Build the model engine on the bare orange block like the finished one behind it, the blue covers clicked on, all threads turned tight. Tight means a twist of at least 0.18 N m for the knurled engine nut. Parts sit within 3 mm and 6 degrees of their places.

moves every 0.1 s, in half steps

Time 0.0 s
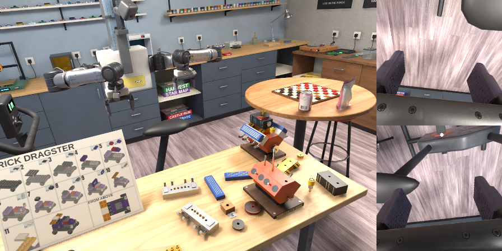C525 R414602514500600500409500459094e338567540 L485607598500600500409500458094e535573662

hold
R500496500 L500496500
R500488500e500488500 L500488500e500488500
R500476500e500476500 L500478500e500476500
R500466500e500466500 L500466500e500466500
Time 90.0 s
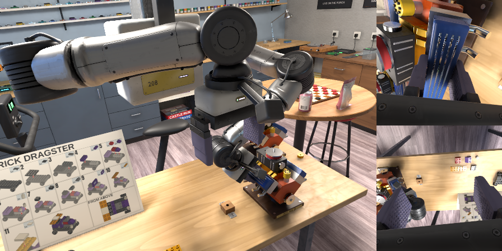C525 R512556341500600500414500448094e433520359 L544628417565571528436571471033e575552436

hold
L501500502
L504502502
L507506503
L507508503
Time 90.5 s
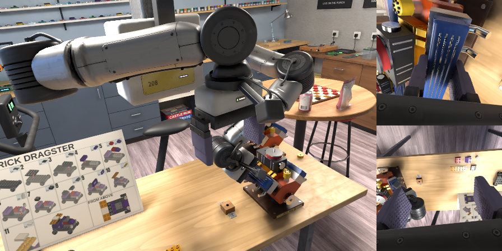C525 R512556341500600500414500448094e433520359 L544628418565571528436571471033e576552436

L507506503
L507506503
L507508503
L508508504
L508508504
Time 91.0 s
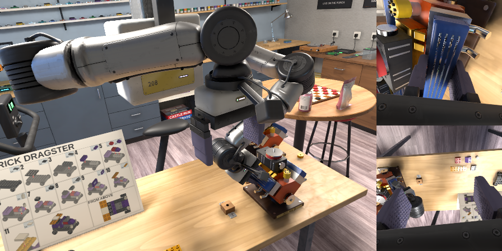C525 R512556341500600500414500448094e433520359 L546631419565571528436571471033e577553437

L507506503
L504504502
hold
hold
hold
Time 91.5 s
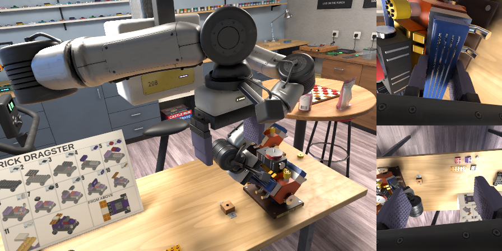C525 R512556341500600500414500448094e433520359 L547632419565571529436571471033e577553438

L500500500500498500510
hold
hold
hold
hold
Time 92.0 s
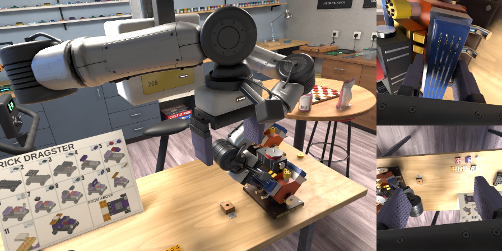C525 R512556341500600500414500448094e433520359 L547632419564571529436571470043e577554438

hold
hold
hold
hold
hold
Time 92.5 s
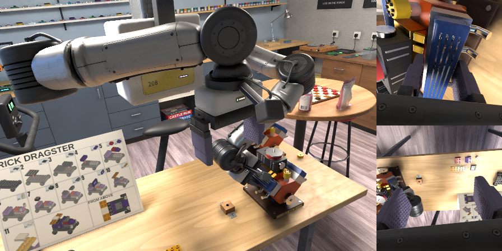C525 R512556341500600500414500448094e433520359 L547632419564571529436571470043e577554438

hold
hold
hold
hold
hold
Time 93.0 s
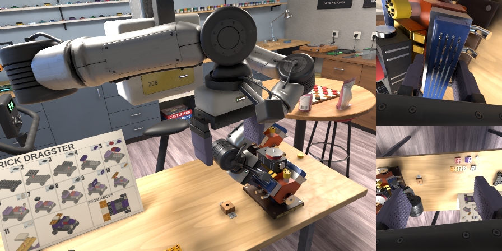C525 R512556341500600500414500448094e433520359 L547632419564571529436571470043e577554438

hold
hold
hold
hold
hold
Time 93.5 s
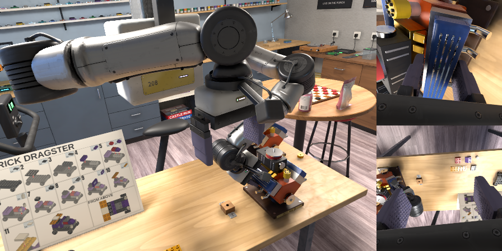C525 R512556341500600500414500448094e433520359 L547632419564571529436571470043e577554438

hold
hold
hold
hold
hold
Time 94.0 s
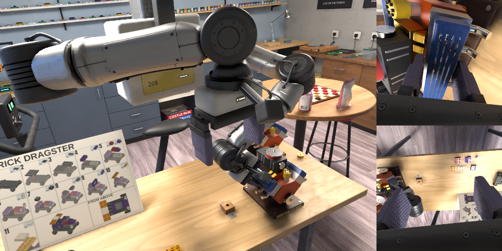C525 R512556341500600500414500448094e433520359 L547632419564571529436571470043e577554438

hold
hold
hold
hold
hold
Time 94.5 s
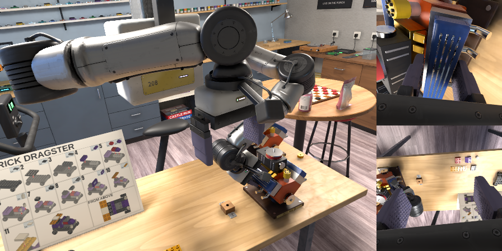C525 R512556341500600500414500448094e433520359 L547632419564571529436571470043e577554438

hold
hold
L489488495
L480476492
L480462492e492474488
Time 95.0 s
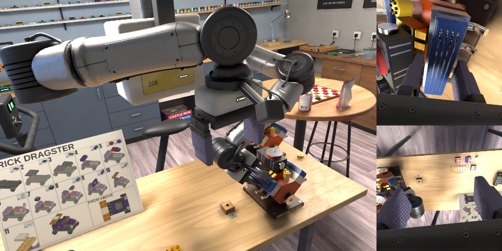C525 R512556341500600500414500448094e433520359 L545629418564571529436571470043e576553437

L488448501497498499493e502452492
L509426518489492502500e531436513
L531412535484486506500e554410534
Re500502500 L550412549480480509500e570400557
L558422557473474511500e584416586
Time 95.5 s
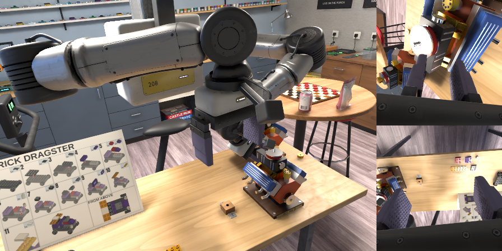C525 R512556341500600500414500448094e433520359 L549609424559576526436564457036e586533443

L567442564472472512500e590444608
L572466567473470513500
L576496570475468512500e585504641
L579524567475468512500e573526648
L577550568476468514500
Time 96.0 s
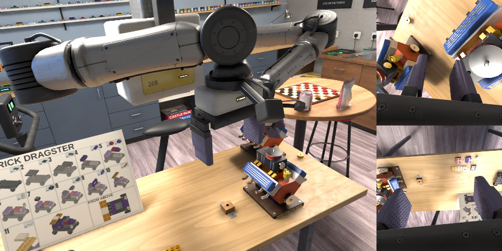C525 R512555341500600500414500448094e433520359 L567602440544588520445544429036e609528478

L576564567478468515500
L572574565480470513500
L570576564480470513500
L569576567481468515500e499546638
L570572569482466517500e488540633
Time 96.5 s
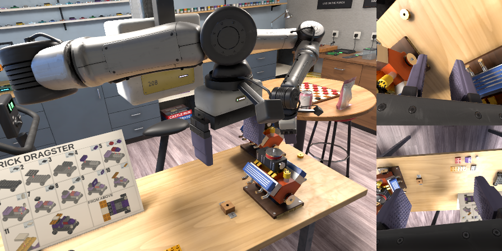C525 R512556341500600500414500448094e433520359 L589623460524596511468519407036e615540516

L569566574483462518500e482520623
L567560575482460519500e477504602
L564558573485462520500
L557560570486466519500
L539568551492476513500
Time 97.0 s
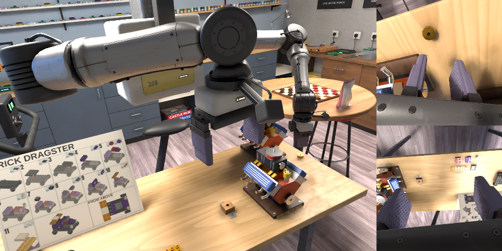C525 R512556341500600500414500448094e433520359 L607640480504600502501502400036e610542542

L524572532496486508500
L511556512
L503536505
L501518502
hold
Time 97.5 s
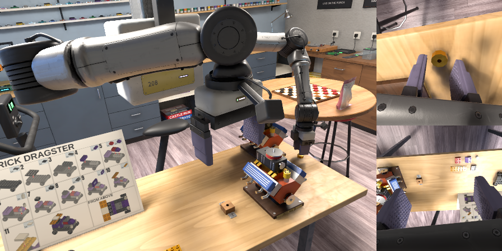C525 R512556341500600500414500448094e433520359 L610653484500600500507500400036e611546539

hold
hold
L500508500
L500518500
L497524499
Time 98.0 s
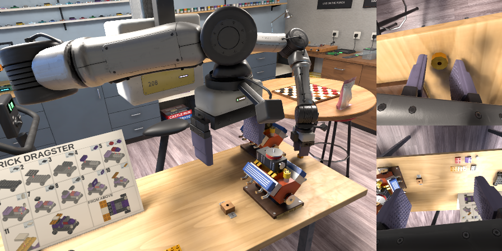C525 R512556341500600500414500448094e433520359 L610655484500600500507500400036e611547538

L500526500
L500520500
L500512500
L500506500
hold
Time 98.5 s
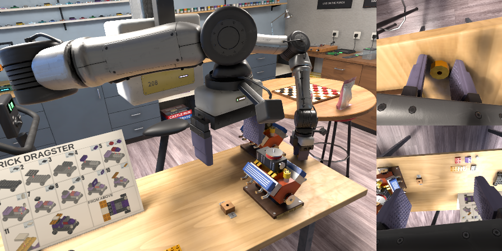C525 R512556341500600500414500448094e433520359 L610660484500600500507500400036e611549535

hold
L500500500500500500464
hold
hold
hold
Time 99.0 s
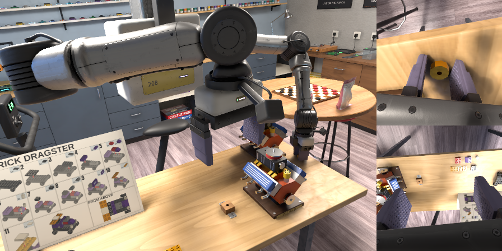C525 R512556341500600500414500448094e433520359 L610660484500600500507500400036e611549535

hold
hold
hold
hold
hold
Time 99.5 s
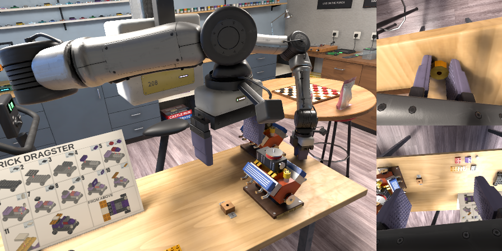C525 R512556341500600500414500448094e433520359 L610660484500600500507500400024e611549535

hold
hold
hold
L500484500
L499464498
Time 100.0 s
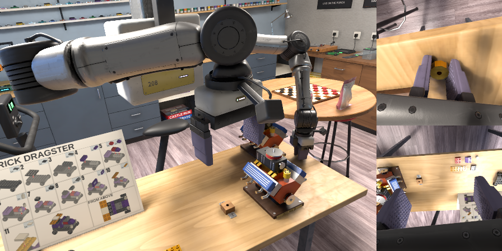C525 R512556341500600500414500448094e433520359 L610658484500600500507500400024e611548536

L498434497
L491410489500498500500
L479406476500494500500
L465410459501490502500
L450418440501488502500
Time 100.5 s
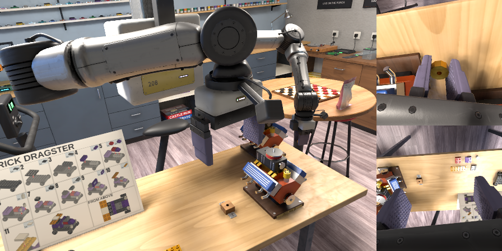C525 R512556341500600500414500448094e433520359 L605636479500600500511500401024e609542545

L440426429500490500500
L433434422500492500500
L431440419500492500500
L430442414500492500500e523492412
L429446415501492502500
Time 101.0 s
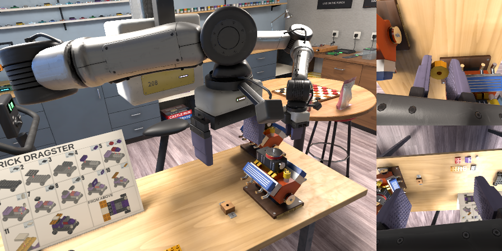C525 R512556341500600500414500448094e433520359 L589620460501600500518500402024e613541529

L428448414501492502500
L428452414500492500500
L426458412498492501500
L428468414498490501500e492494385
L436484427500490500500e487494395
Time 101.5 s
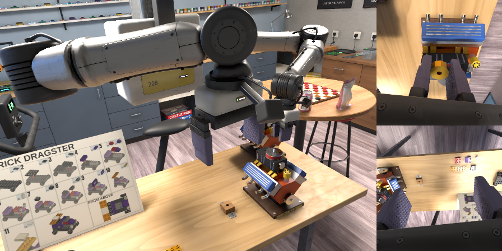C525 R512556341500600500414500448094e433520359 L568606435500600500527500404024e614540499

L452496443500492500500
L473508467
L487512485
L495510496
hold
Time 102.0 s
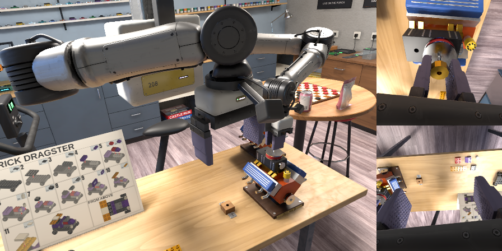C525 R512555341500600500414500448094e433521359 L560607426500600500531500405024e612541486

hold
hold
hold
L502502499500498500500
L503504501
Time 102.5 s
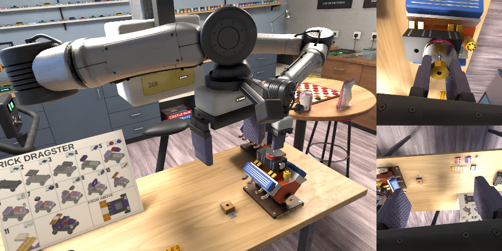C525 R512556341500600500414500448094e433521359 L560608426500600500531500405024e612541486

L503506501
L502510499
L500512500
L498512501
L500512500
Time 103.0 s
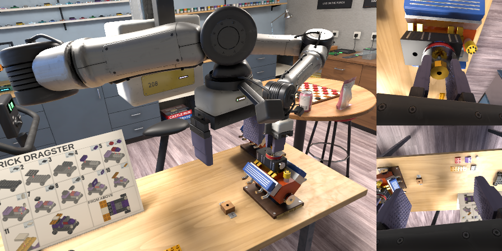C525 R512556341500600500414500448094e433521359 L561610426500600500531500405024e612542487

L500510500
hold
hold
hold
L502502499500540500500
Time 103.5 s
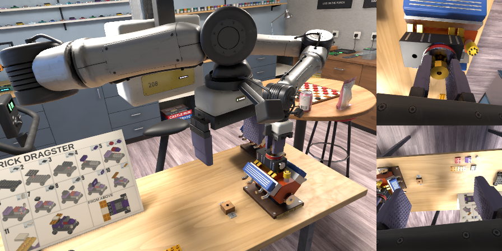C525 R512556341500600500414500448094e433521359 L560611426500600500531500405024e612543486

L502502499500580500500e497488492
L502502499500604500500
L502502499500614500500
L502502499500618500500e499488496
L502502499500618500500
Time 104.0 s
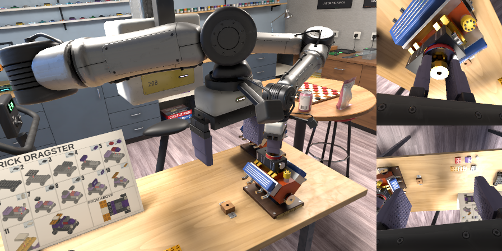C525 R512556341500600500414500448094e433520359 L561611427500600500443500418024e612540485

L502502499500618500500e499484491
Re498502501 L501502497500620500500
L501502497500620500500
L501502497500618500500
L501502497500618500500
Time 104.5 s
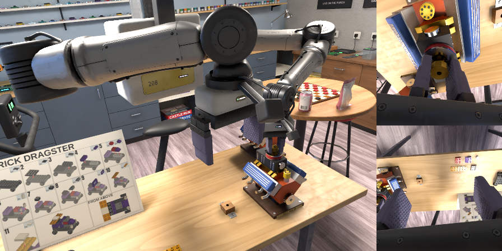C525 R512556341500600500414500448094e433520359 L561611427500600500401500515024e611536483

L501502497500618500500
L501502497500618500500e497484492
L499502498500618500500
L499502498500618500500
L499502498501618502500e498486494
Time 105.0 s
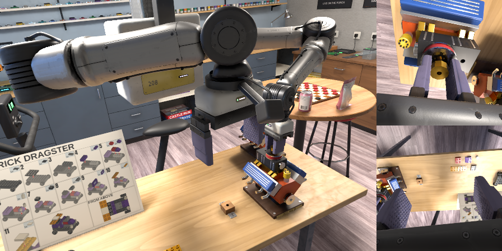C525 R512556341500600500414500448094e433520359 L561611427501600500469500595024e611533482

L499502498501618502500
L499502498500620500500
L499502498500618500500e497484492
L499502498500618500500
L499502498500618500500
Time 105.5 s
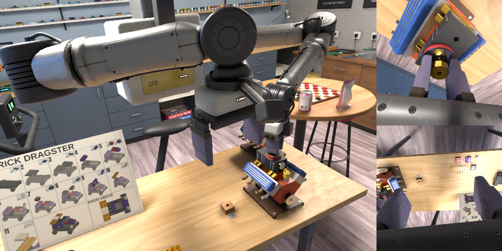C525 R512556341500600500414500448094e433520359 L561611426500600500571500570024e610529480

L499502498500618500500e497484492
L499502498500618500500
L499502498500618500500
L500502500500610500500
L500502500500598500500e496488493
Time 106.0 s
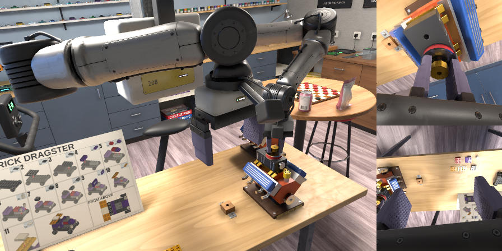C525 R512556341500600500414500448094e433520359 L561612426500600500598500480024e609526479

L500502500500560500500
L502502499500522500500
hold
hold
hold
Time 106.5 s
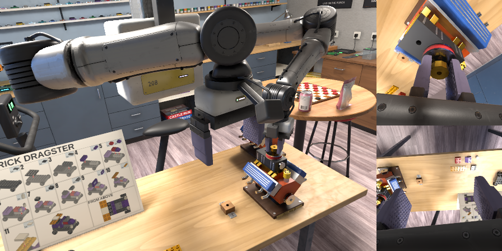C525 R512556341500600500414500448094e433520359 L561612426500600500584500445024e609524478

L500500500500500500500
hold
hold
hold
L500500500500500500511
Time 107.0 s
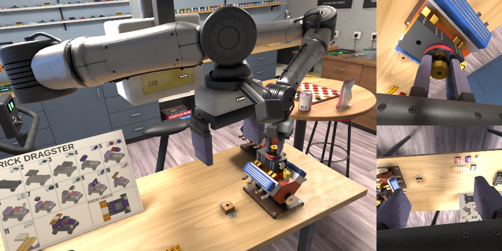C525 R512556341500600500414500448094e433520359 L561612426500600500584500445024e609524478

hold
hold
hold
L500500500500498500500
L500500500500474500500
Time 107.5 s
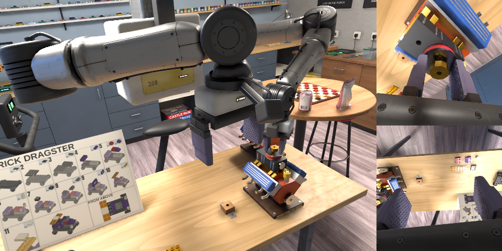C525 R512556341500600500414500448094e433520359 L561612426500600500584500445035e609524478

L500500500500436500500
L500500500500408500500
L500500500500394500500e502508503
L500500500500386500500
L502500499500384500500
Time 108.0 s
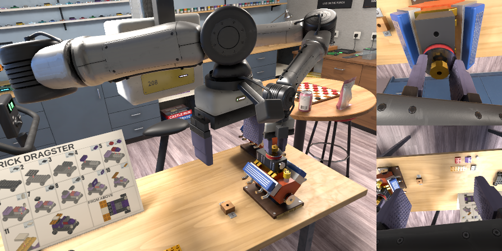C525 R512555341500600500414500448094e433520359 L561611426500600500597500525035e610527480

L500502500500384500500e502510503
L500500500500384500500
L500500500500384500500
L500502500500384500500
L500500500500384500500e501512504
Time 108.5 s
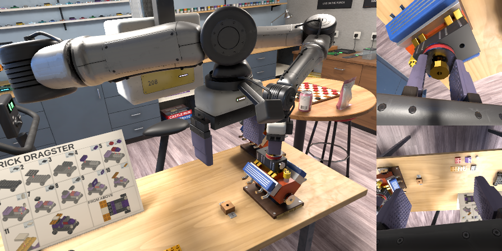C525 R512556341500600500414500448094e433520359 L561612426500600500522500597035e611531481

L500500500502384499500
L498498501500384500500
L499498498499384498500e502510503
L500502500500384500500
L500502500500384500500
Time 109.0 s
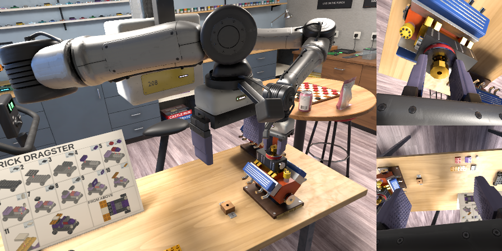C525 R512555341500600500414500448094e433520359 L561611426500600500424500565035e611534483

L501502502500386500500e501514504
L500500500500386500500
L500498500500384500500e502512506
L500500500500382500500
L500500500500384500500e502512506
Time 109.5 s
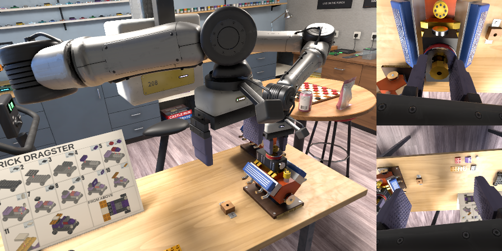C525 R512556341500600500414500448094e433520359 L561611426500600500404500474035e611538484

L500500500500386500500
L500500500499384498500e501512504
L500502500500384500500
L500500500500388500500e501510504
L500500500500396500465
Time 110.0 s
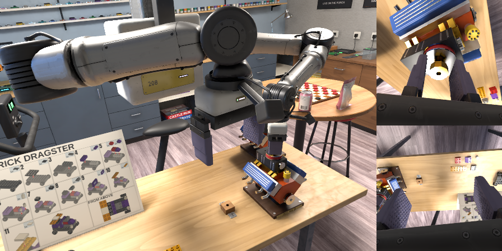C525 R512556341500600500414500448094e433520359 L561612426500600500488500401035e612541486

L500500500499426498500
L500500500500466500500
hold
L500500500500500500500
hold
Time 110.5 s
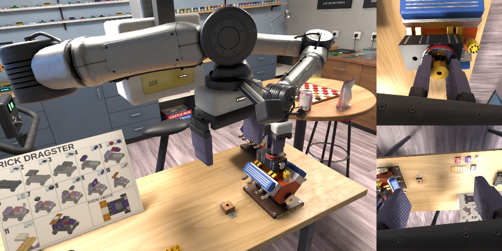C525 R512556341500600500414500448094e433520359 L561611426500600500522500402024e612543486

hold
L500500500500524500500
L500500500500562500500e501490497
L500500500500592500500
L500500500500608500500e498486494
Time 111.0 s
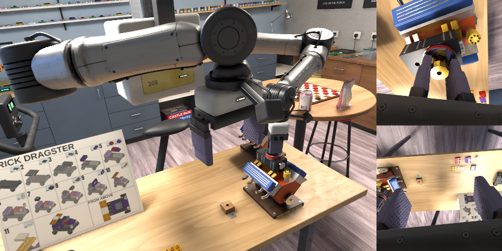C525 R512556341500600500414500448094e433520359 L561612426500600500481500402024e612541486

L500500500500614500500
L500500500500616500500e500480493
L500500500500616500500
L500500500501616502500
L500500500501616502500e498484494
